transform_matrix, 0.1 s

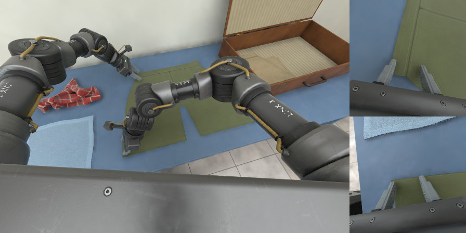R 297 224 26, -16 47 -87, 95 32 0, 52. L 714 243 25, 18 -54 -82, -95 -32 0, 52. Base. Head 3 60. Camera 117 4 605, 50 3 -87, 5 -100 0
right matrix: -0.277 0.947 -0.161 0.297 0.820 0.321 0.474 0.224 0.500 -0.001 -0.866 0.026; gripper: 0.052
left matrix: 0.264 -0.947 0.184 0.714 -0.775 -0.321 -0.544 0.243 0.574 0.001 -0.819 0.025; gripper: 0.052
base: 0.000 0.000 0.000
head: 0.051 1.048

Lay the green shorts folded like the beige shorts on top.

right matrix: -0.277 0.948 -0.159 0.297 0.820 0.319 0.475 0.224 0.501 0.001 -0.866 0.026; gripper: 0.049
left matrix: 0.264 -0.947 0.183 0.714 -0.779 -0.321 -0.538 0.243 0.568 -0.001 -0.823 0.025; gripper: 0.049
